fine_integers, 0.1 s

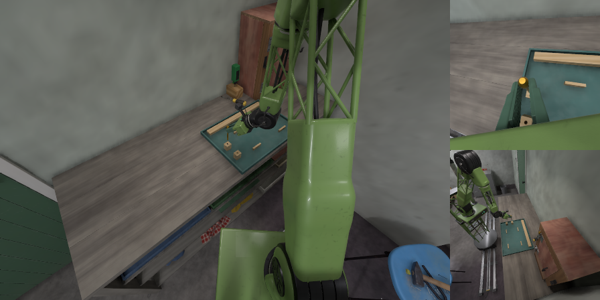R 642 225 157, 29 67 -68, 91 -40 0, 15. Base. Camera 15 199 785, 62 4 -78, 6 -100 0
64159,22521,15689,-21291,-13845,-9233,1538,0,0,0

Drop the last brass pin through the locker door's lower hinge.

64677,22202,15784,-21328,-13803,-9253,0,-3,4,1
